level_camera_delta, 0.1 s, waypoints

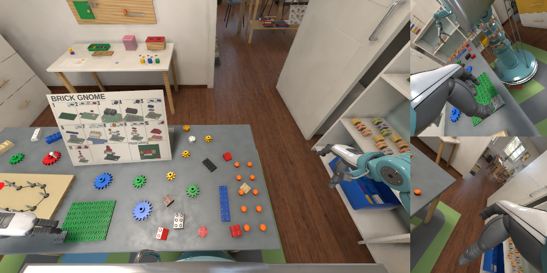R 400 487 252, 0 100 0, 15 0 99, 96, tips 15 -12 123, 21 106 124, 4 106 125. L -470 543 76, 0 100 0, -100 0 -8, 44, tips 18 -12 123, 17 -87 126, 5 -56 109. Base. Head 0 52. Camera 633, 0 78 62, 100 0 0

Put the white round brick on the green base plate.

R500500500t500500500i500500500 L500501499500500501552t497525500i507481499m502453516 B500500500 E498501
